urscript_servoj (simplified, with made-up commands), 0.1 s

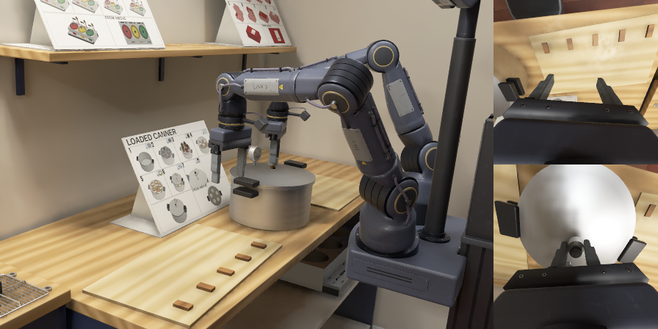R joints -43 40 -23 82 -4 69 10, 482 -26 198, 0 0 -100, -27 96 0, 31. L joints 59 22 66 92 -41 83 3, 431 342 232, 0 0 -100, 17 98 0, 84. Torso joints 537. Base. Camera -241 1505 613, 46 -85 -25, -87 -49 7
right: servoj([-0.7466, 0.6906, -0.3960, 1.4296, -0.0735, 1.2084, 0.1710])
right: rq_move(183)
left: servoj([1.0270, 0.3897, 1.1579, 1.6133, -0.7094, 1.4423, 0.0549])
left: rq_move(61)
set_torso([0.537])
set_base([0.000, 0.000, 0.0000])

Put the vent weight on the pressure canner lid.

right: servoj([-0.7426, 0.6951, -0.3947, 1.4461, -0.0733, 1.1854, 0.1707])
right: rq_move(211)
set_base([0.000, 0.000, -0.0004])
